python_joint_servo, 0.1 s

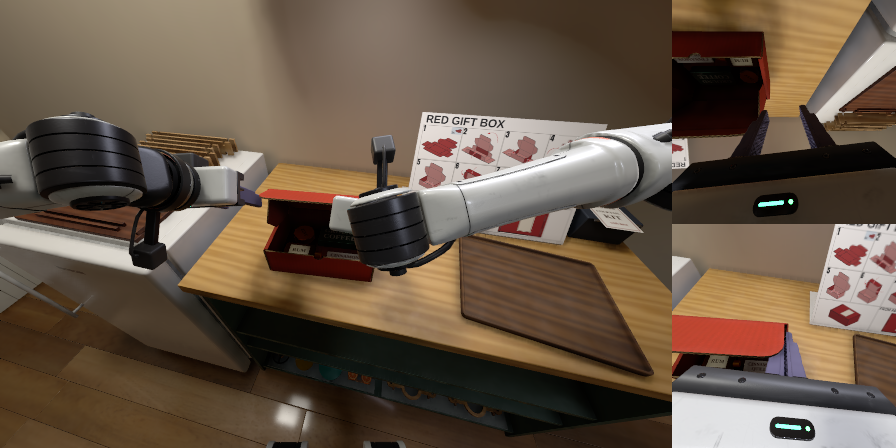R joints 101 22 -98 126 -132 100 114, 495 -76 157, 78 -12 -62, -19 -98 -5, 2. L joints 95 57 -82 133 56 -83 78, 506 191 183, 71 -5 -70, 1 100 -6, 58. Torso joints 283. Base. Head 0 43. Camera 151 1 457, 73 0 -69, 0 -100 0
right.servo_j([1.764, 0.388, -1.709, 2.193, -2.304, 1.753, 1.982])
right.gripper.move(0.002)
left.servo_j([1.653, 0.986, -1.439, 2.316, 0.981, -1.444, 1.367])
left.gripper.move(0.058)
torso.move(0.283)
base.move(0.000, 0.000, 0.000)
head.move(-0.001, 0.759)

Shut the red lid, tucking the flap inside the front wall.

right.servo_j([1.754, 0.397, -1.709, 2.181, -2.292, 1.727, 1.963])
right.gripper.move(0.000)
left.servo_j([1.727, 0.903, -1.391, 2.181, 1.149, -1.562, 1.399])
